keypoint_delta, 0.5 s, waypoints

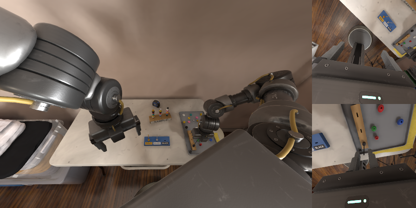R 268 662 294, 0 100 0, 100 0 3, 24. L -117 350 160, 0 100 0, 88 0 47, 110. Base. Camera 780, 0 73 68, 100 0 0

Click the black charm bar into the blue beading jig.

R500570501500501499500501499 L500500500 B500500500
